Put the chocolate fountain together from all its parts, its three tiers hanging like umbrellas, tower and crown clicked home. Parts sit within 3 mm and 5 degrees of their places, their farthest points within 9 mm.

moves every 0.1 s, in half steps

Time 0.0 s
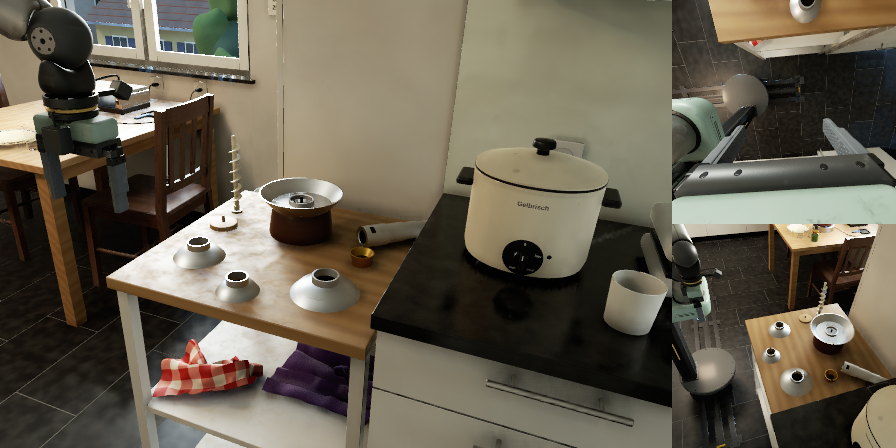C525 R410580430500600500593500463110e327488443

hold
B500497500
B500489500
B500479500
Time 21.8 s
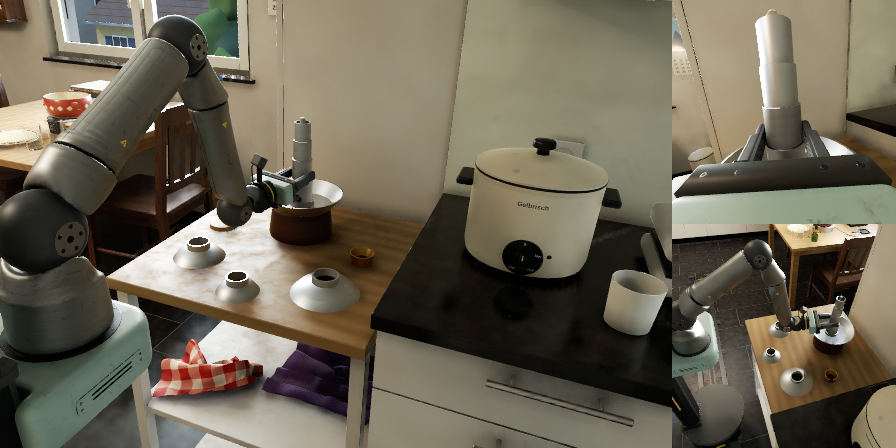C525 R484608555560489580580501440048e432528483

R500504500
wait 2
R500510500498500501500
R500516500
R499524498495500503500
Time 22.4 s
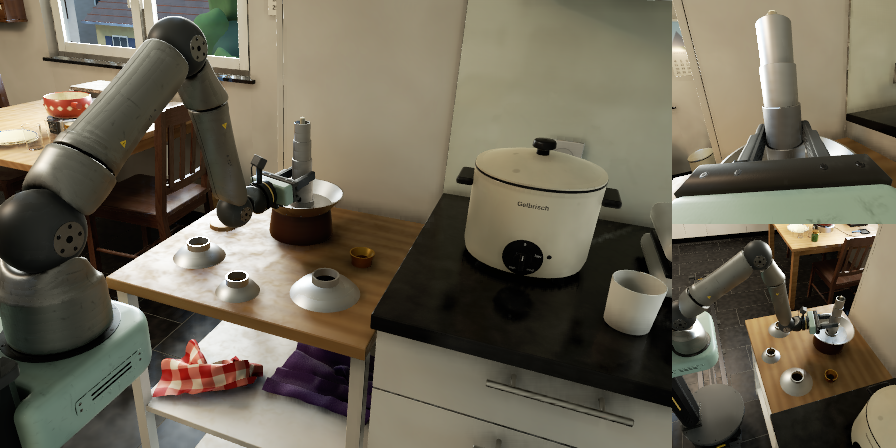C525 R484608555560489579580501440048e433529484

R499532498493500502500
R499540498491500504500
R499544498
hold
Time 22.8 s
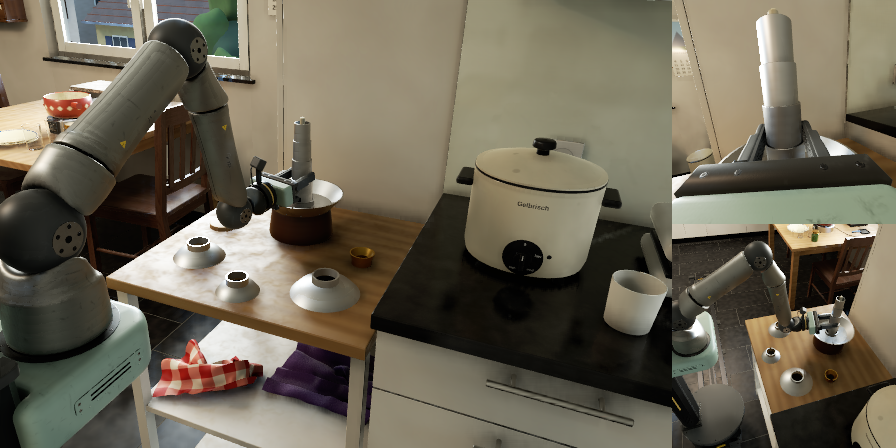C525 R484608555560488579580500440048e433530485

hold
R499530498
R500520498493498504500
R500508500495498503500
R502500500497498503500
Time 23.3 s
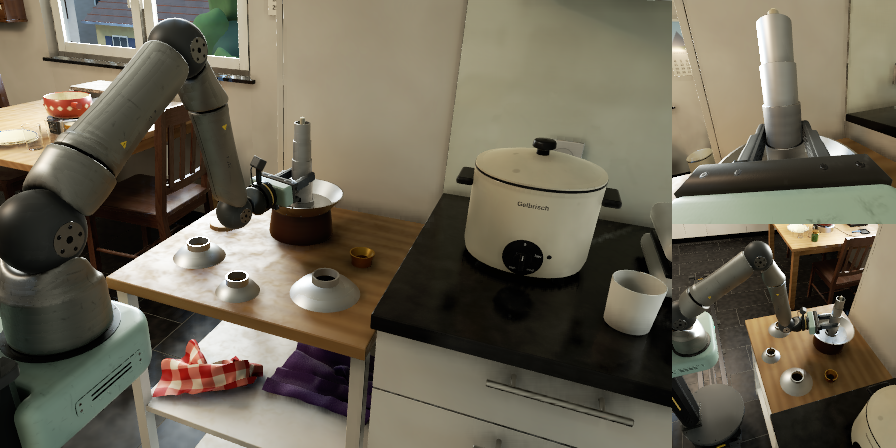C525 R484608555560488579580500440048e432530484

R502498500
R502496500
hold
hold
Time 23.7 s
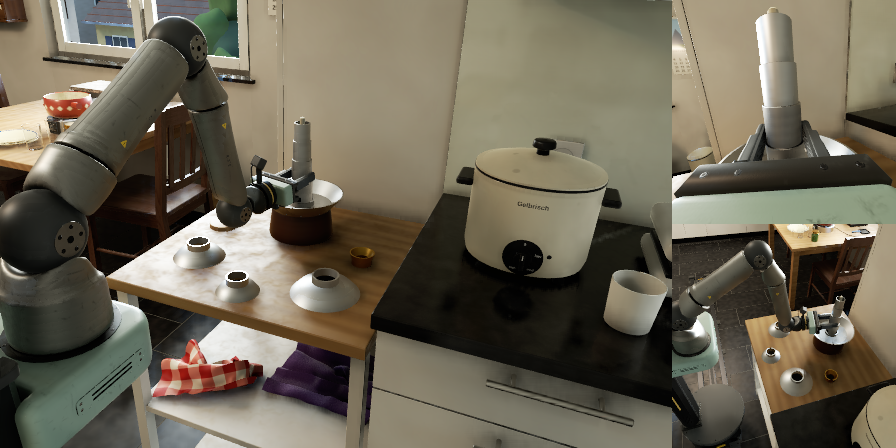C525 R484608555560489579580500440048e432529484

R502498500
R502500500500498500527
hold
hold
hold
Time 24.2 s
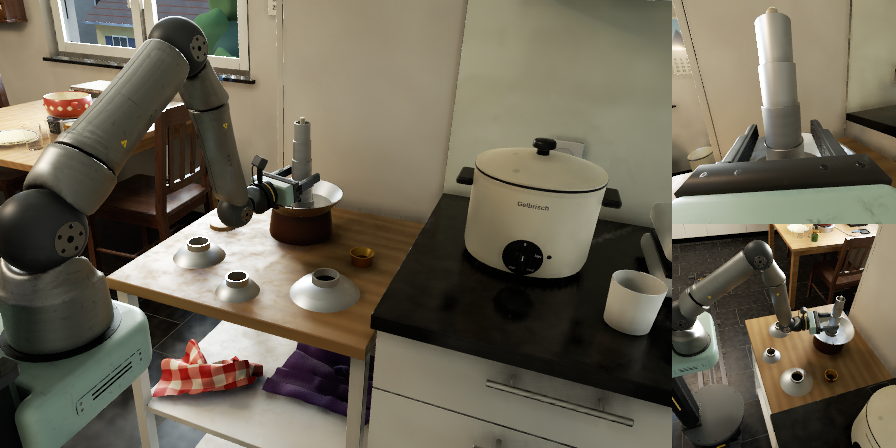C525 R484608555559489580580500440075e433529484

hold
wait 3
R498500501
hold
hold
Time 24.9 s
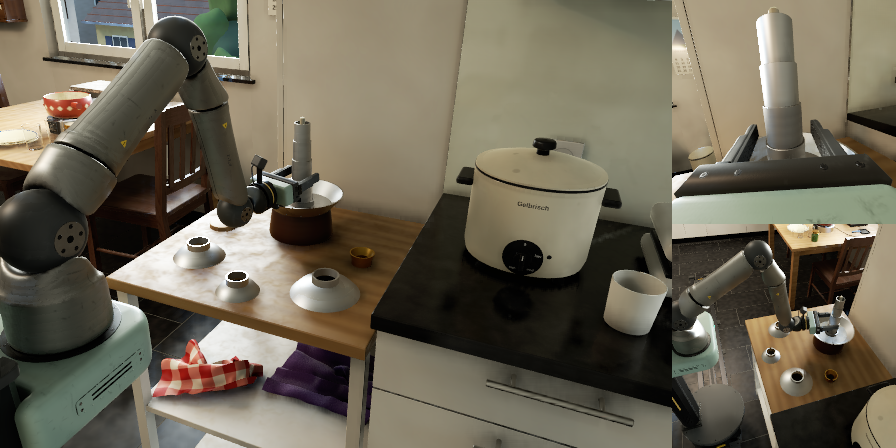C525 R483608555559489580580500441075e432529484

hold
R494502490
R483504477
R469506458500502500500
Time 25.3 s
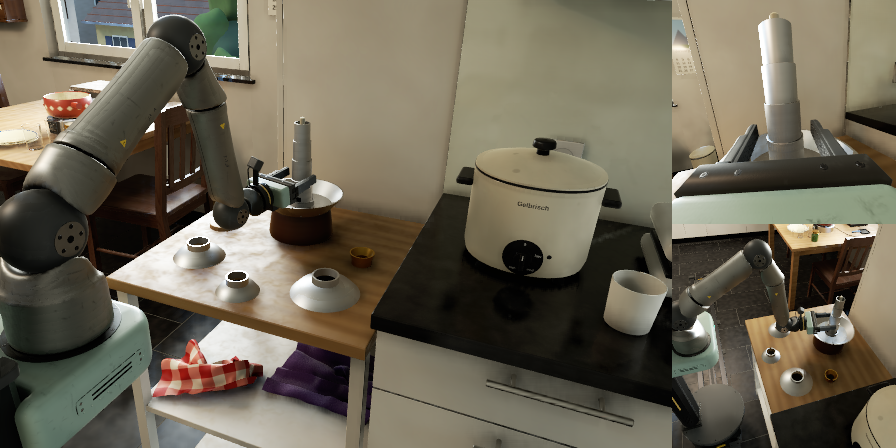C525 R481609551559489580580500440075e432528484

R461508441500504502507
R468508428495512503500
R484508422492522508500
R509508422487534513500
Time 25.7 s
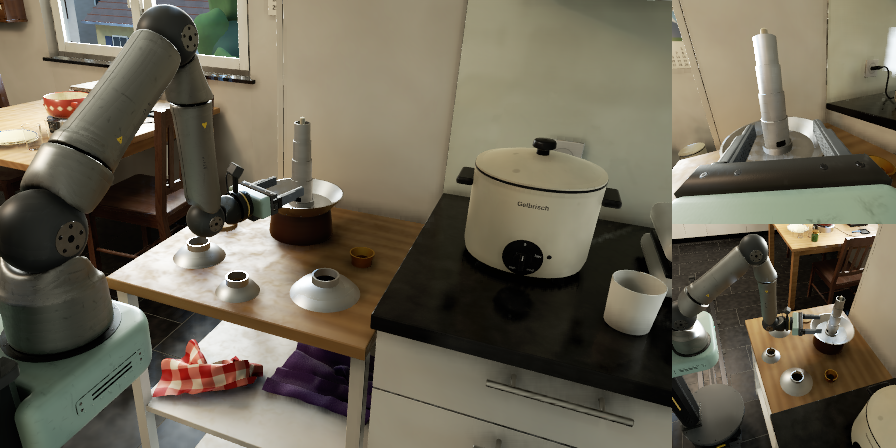C525 R476611535569496572572500431082e429524482

R528506425484544517500
R540506421485552521500
R542508418484556525500
R541508413487558528500
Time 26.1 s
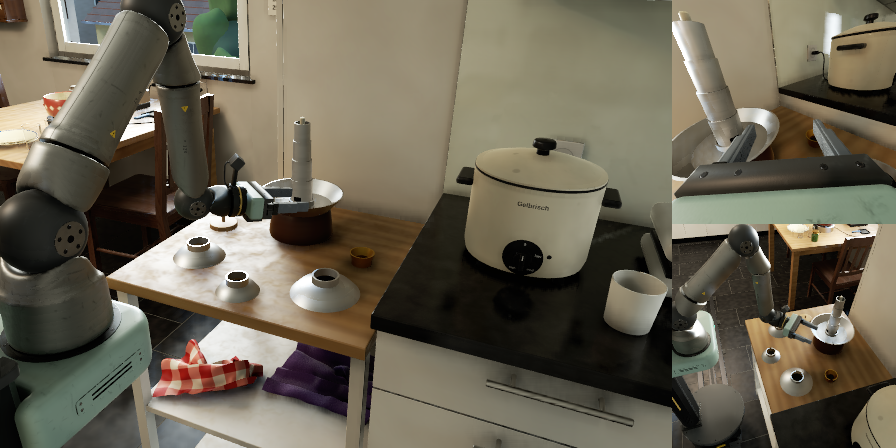C525 R484612518590516541541500409082e426516474

R539506415491558531500
R537506414493558531500
R535508414494558532500
R532510417499556531500
